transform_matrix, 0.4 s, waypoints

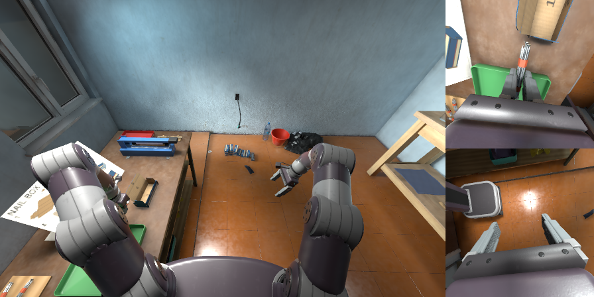R 506 -265 117, -2 42 -91, 100 6 0, 88. L 358 488 112, 0 11 -99, -2 -99 -11, 18. Base. Camera 26 3 846, 72 2 -69, 3 -100 0
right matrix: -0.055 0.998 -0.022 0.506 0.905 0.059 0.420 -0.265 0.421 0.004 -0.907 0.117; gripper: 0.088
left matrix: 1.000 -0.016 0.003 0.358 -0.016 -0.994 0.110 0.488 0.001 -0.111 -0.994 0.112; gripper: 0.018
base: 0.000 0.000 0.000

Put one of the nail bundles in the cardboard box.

right matrix: -0.055 0.998 -0.022 0.506 0.904 0.059 0.423 -0.266 0.423 0.004 -0.906 0.117
left matrix: 0.999 -0.039 0.014 0.454 -0.041 -0.994 0.103 0.449 0.010 -0.104 -0.995 0.105; gripper: 0.011
